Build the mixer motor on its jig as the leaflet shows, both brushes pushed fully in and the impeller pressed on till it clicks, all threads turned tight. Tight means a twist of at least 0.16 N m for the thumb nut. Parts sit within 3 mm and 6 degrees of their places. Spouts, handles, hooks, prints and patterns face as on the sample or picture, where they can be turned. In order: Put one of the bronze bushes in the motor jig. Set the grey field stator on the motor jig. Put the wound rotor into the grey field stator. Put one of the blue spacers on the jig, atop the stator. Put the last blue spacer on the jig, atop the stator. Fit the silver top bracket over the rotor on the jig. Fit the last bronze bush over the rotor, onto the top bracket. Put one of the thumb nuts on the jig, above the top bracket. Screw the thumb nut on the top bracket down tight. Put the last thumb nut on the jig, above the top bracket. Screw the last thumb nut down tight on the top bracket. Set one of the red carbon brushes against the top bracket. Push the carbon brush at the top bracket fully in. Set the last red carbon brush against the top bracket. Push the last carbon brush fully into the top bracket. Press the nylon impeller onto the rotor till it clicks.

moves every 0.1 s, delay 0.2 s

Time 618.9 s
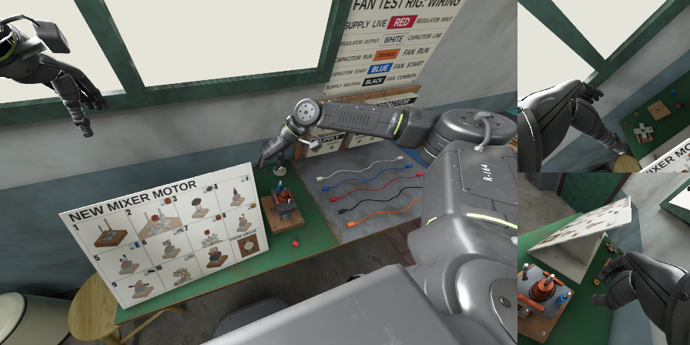C549 R505606345497600501403497476027t512520604i520559605m506559605r492534555l482533550e588553314 L424545321500600500531500405081t513510603i518411604m503410605r489410602l476412586e391505233

R446529530508512501500
R446528526509512500500
R444528521510513500500
R442530517510514499500e441502512
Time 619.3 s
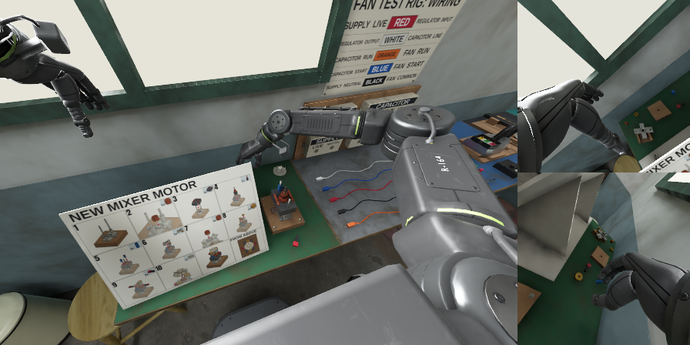C549 R488616356497600508401498488027t512520604i520559605m506559605r492534555l482533550e572556321 L424545321500600500531500405081t513510603i518411604m503410605r489410602l476412586e391505233

R446531513510514499500e440501509
R453530510510513499500e444500505
R468527506508509499500e457503502
R482522503505506499500
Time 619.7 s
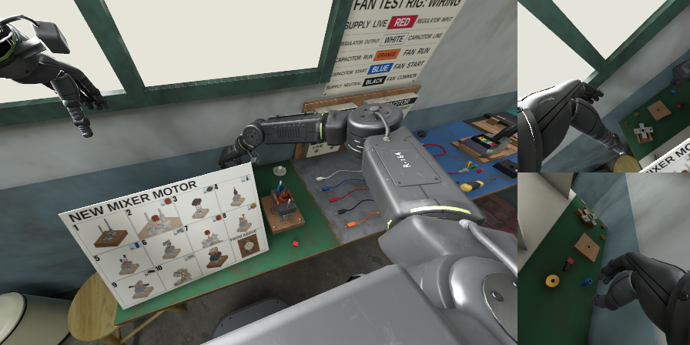C549 R470626362501598518400500503027t512520604i520559605m506559605r492534555l482533550e554556325 L424545321500600500531500405081t513510603i518411604m503410605r489410602l476412586e391505233

R493515501503503500500
hold
hold
hold
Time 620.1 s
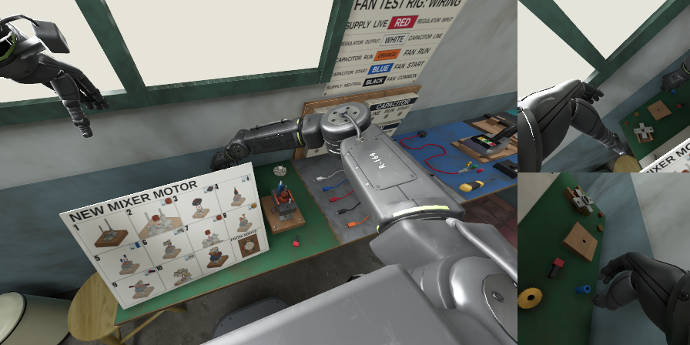C549 R464633364503597523400501510027t512520604i520559605m506559605r492534555l482533550e547557325 L424545321500600500531500405081t513510603i518411604m503410605r489410602l476412586e392505233

hold
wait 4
R502499499
hold
hold
